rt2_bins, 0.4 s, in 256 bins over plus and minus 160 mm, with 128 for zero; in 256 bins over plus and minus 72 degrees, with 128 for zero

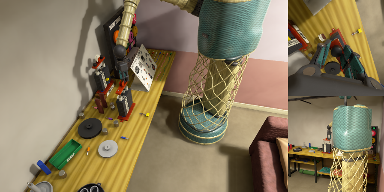R 842 -161 314, 0 0 -100, 10 99 0, 40. Base. Camera 1274 907 1194, -35 -64 -69, -84 54 -7

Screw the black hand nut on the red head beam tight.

0 128 128 129 128 128 214 163 128 128 128
